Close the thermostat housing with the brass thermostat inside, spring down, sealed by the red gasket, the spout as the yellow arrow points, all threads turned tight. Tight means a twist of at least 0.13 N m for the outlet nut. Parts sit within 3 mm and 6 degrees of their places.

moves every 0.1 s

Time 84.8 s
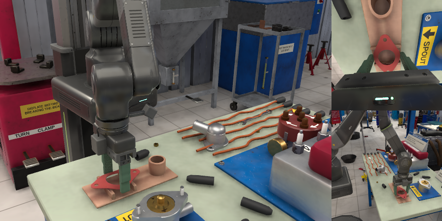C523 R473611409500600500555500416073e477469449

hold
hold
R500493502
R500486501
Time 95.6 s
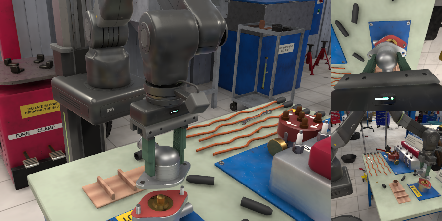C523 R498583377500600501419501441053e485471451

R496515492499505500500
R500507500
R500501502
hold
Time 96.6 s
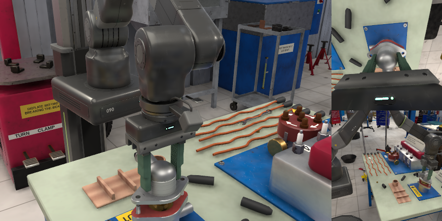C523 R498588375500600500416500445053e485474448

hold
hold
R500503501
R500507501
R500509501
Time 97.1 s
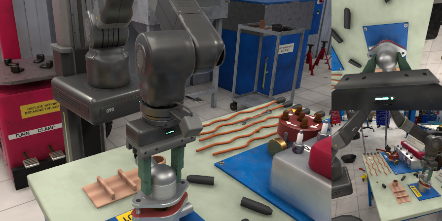C523 R498590374500600500416500445053e485475447

R500508502
R500508502
R500508501
hold
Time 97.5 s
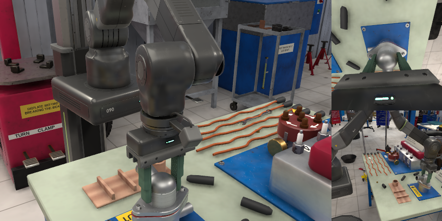C523 R498594374500600500416500445053e486477446

R500500501
hold
hold
R500499502500501500512
hold
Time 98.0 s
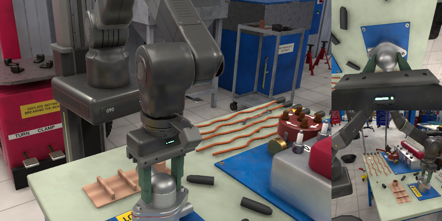C523 R498594375500600500416500446053e486477446

R500499501500500500500
hold
hold
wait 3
R500492501
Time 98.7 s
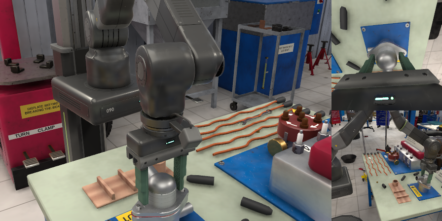C523 R498594375500600500416500446065e486477446

R500482502
R499467502
R499457505500500500460
R499458517500501500460
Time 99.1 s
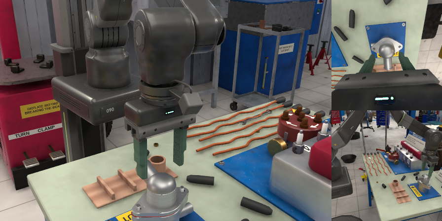C523 R497579376500600500416500446065e484470451

R499468532500503500460
R498485544500504500500
R497500552500504500500
R497511554500505500500
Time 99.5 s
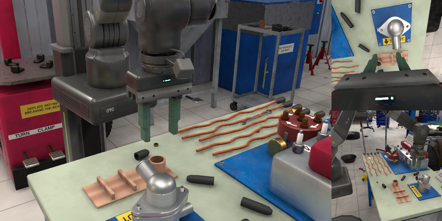C523 R497575396500600499413500451039e482458465

R497516553500505500473
R498518552501505500500
R497519552501505500500
R497519552500505500500
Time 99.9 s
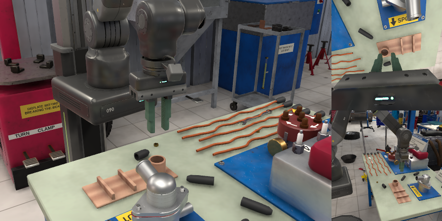C523 R496583418500600500409500458023e482453474

R497519552500505500500
R497519551500505500500
R497520551501505500500
R497521550501505500500
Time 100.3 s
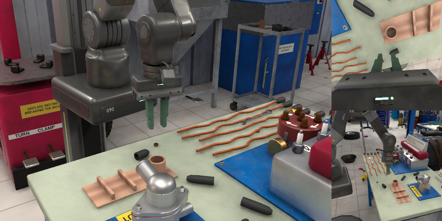C523 R495592441500600500406500465023e485451480

R497524549500505500500
R497528544500504500500
R497529537500504500500
R498525524500504500500
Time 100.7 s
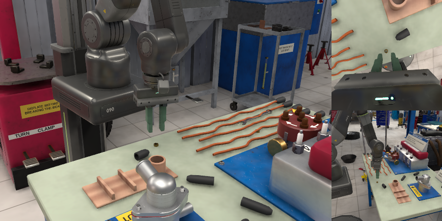C523 R494604459499600499404499472023e496455480

R499518512500503499500
R500509504501502499500
hold
R499499500500500500500
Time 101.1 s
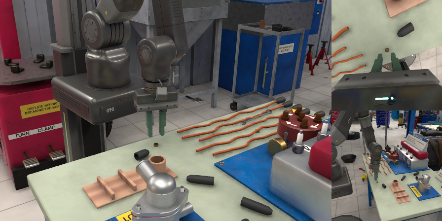C523 R494608460500600500403500474023e500459477

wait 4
R499500500
hold
hold
R500500500
hold
hold
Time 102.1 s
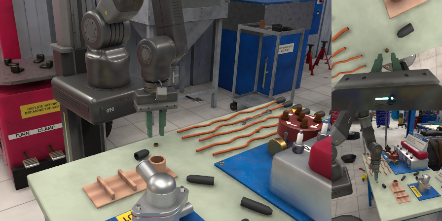C523 R494608460500600500404500474023e500459477

R499508501
R499515501
R499516500
R499513500
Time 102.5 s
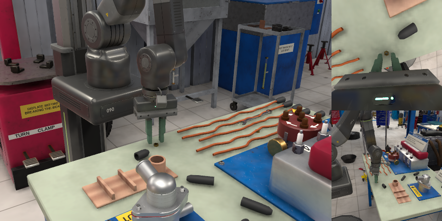C523 R494614460500600500404500474023e504464473

R500507501
R500502501
hold
R499499501500500500486
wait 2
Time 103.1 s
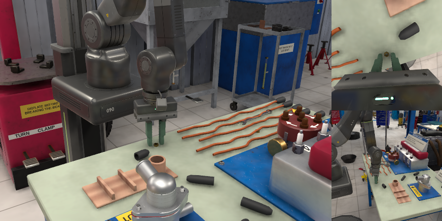C523 R494615460500600500404500474023e506466471

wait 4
R499500500500500500497
R499500500500500500497
R500500500500500500497
R500500501500500500497
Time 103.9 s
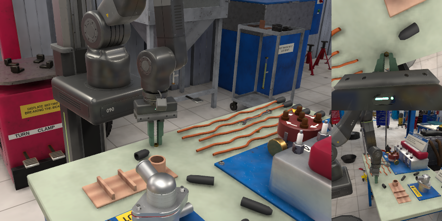C523 R494615460500600500404500474012e506466471

R500499501500500500497
R499494500500500500497
R500486498500500500497
R501477490500501500497
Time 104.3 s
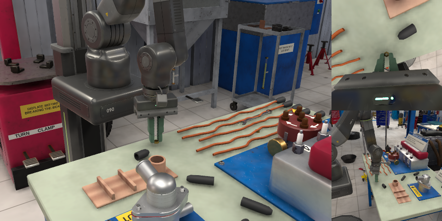C523 R494611459500600500403500474012e504463473

R503472480500502500497
R505472468500503500497
R507475459500504500497
R508478455500504500497
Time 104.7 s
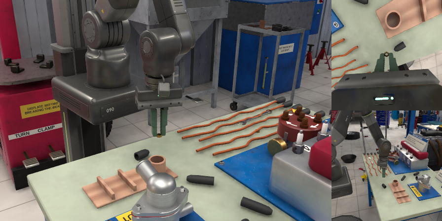C523 R497599444500600500402500479012e492455477

R509480455499504500497
R509481455499504500497
R508482454500504500497
R508482453500504500497
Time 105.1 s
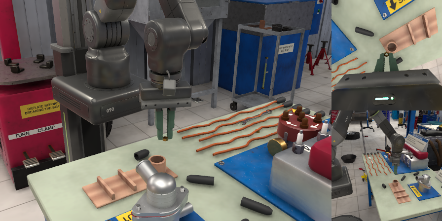C523 R500591423500600500401500485012e488455473

R508482454499503500497
R509482455499503500497
R509482454500504500497
R508484453500504500497
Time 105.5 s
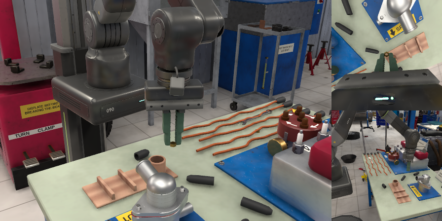C523 R504583402500600500400500490012e487459467

R508486453499504500497
R508491456499503500497
R507499461500502500497
R504515476500501500497
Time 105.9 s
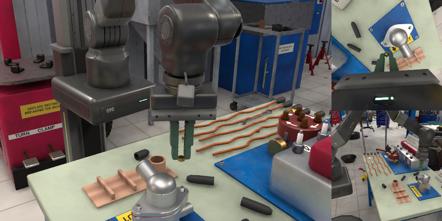C523 R507581385500600501400500494012e488467457

R502528491499501500497
R501526499499500500497
R500517502499500500497
R500508502499500499497
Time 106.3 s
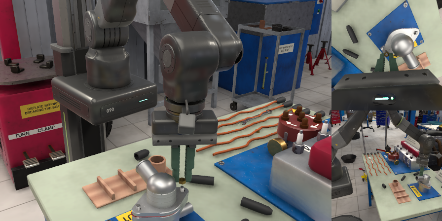C523 R507592382500600500400500495012e491473451

R500502502500500500497
R499500501500500500497
R500500501500500500497
R500499501500500500497
R500499501500500500497
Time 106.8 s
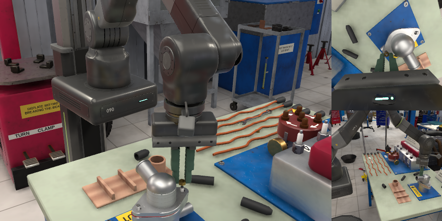C523 R507592382500600500400500495012e491473451

R500501501500500500497
R500505501500500500497
R500507501500500500497
R500508502500500500497
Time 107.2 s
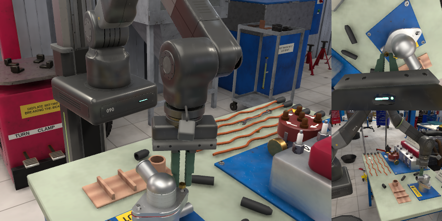C523 R507594382500600500400500495012e491474450

R500506502499500500505
R500505501
hold
hold
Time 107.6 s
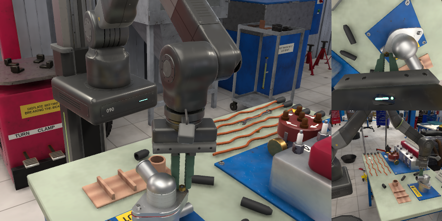C523 R507595383500600500400500495012e492475450

R501501500500523500500
R502501500500546500500
R502501499500555500500
R502501499500556500500
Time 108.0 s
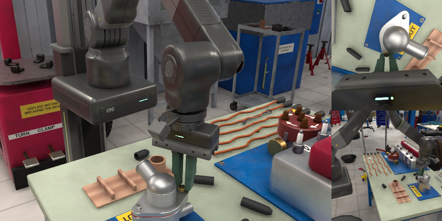C523 R508595382500600500418500557012e492475450

R502501498499555500500
R501501498499555500500
R501501498500556500500
R500501497500556500500
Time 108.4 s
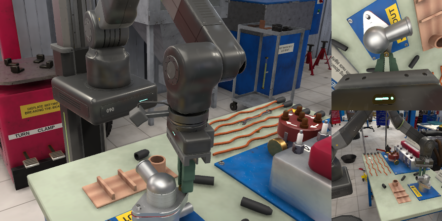C523 R509595381500600500487500599012e492476449

R499501497499556500500
R499501498499552500510
R499501499500532500505
R499501500500512500500
